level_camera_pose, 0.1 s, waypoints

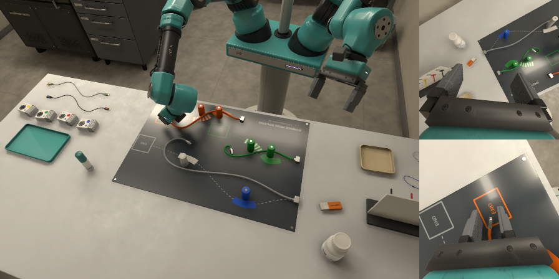R -222 770 687, -48 81 34, 58 0 82, 32. L 275 528 499, -42 71 -57, -59 26 76, 94. Camera 801, -6 80 59, 100 8 0
R445692422452581534558500582032 L569632375458571443441526576094

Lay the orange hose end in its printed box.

R445694422453581534558500581032
